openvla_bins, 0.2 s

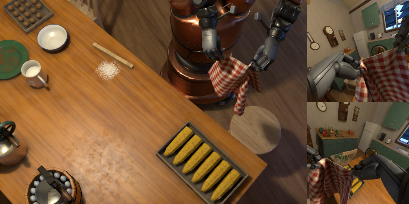R 236 -159 1269, 50 55 67, -34 83 -44, 0, tips 13 38 104, 19 42 106, 4 39 106, -11 38 102. L 351 -131 1285, -57 57 59, -4 -74 67, 0, tips 12 -36 103, 18 -47 105, 4 -48 104, -10 -46 101. Camera 2418, -1 -39 -92

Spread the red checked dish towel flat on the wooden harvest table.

111 129 127 130 116 133 1 128 127 128 128 129 129 128 128 128 128 128 128 108 131 131 131 121 130 0 128 128 128 128 127 129 128 128 128 128 127 128
